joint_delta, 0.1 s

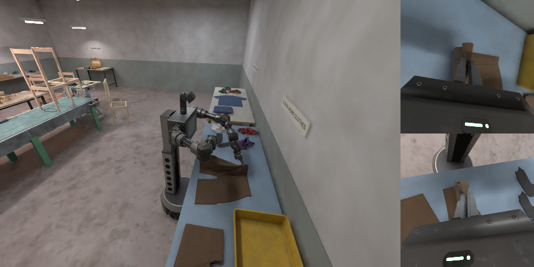R joints 97 39 -101 135 -58 20 -1, 306 -144 198, -39 34 -86, -10 91 41, 4. L joints 90 -9 -108 61 -50 -19 -10, 679 -105 138, 54 -23 -81, 9 -94 32, 9. Torso joints 762. Base. Camera 597 -1389 1180, -23 83 -50, 96 27 2

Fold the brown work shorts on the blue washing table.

R499488501490498504492498 L501514502515497493506499 B500500491
